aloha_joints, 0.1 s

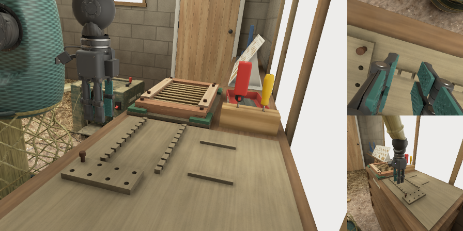R joints 170 26 -15 132 -37 -36 23, 494 -412 118, 0 2 -100, 21 98 2, 30. Torso joints 523. Base. Camera 693 -976 344, -3 93 -36, 100 6 7
[2.958, 0.456, -0.254, 2.309, -0.654, -0.631, 0.407, 0.27, 0.523, 0.000, 0.000, 0.000]

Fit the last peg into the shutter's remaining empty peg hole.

[2.958, 0.444, -0.378, 2.276, -0.603, -0.603, 0.248, 0.27, 0.524, 0.000, 0.000, 0.000]
